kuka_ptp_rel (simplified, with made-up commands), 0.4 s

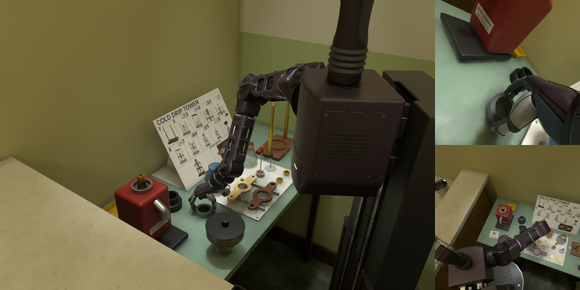R joints 54 62 -125 94 -21 -37 129, 360 -330 26, -1 0 -100, 99 -11 -1, 57, tips 13 3 105, 20 72 105, 5 72 105, -9 36 47, -18 35 43. Torso joints 783. Base. Camera 241 658 860, 6 -86 -50, -100 -7 0

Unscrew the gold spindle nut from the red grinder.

PTP_REL {A1 3.71, A2 2.95, A3 -0.13, A4 6.14, A5 4.29, A6 -2.60, A7 -4.59}
GRIP(72.5)
SET_thumb({thumb_x -0.2, thumb_y -5.4, thumb_z 0.1})
SET_index({index_x 0.1, index_y 9.7, index_z 0.0})
SET_middle({middle_x 0.0, middle_y 7.8, middle_z 0.2})
SET_ring({ring_x 0.2, ring_y -2.2, ring_z 6.5})
SET_little({little_x 0.4, little_y -1.6, little_z 4.9})
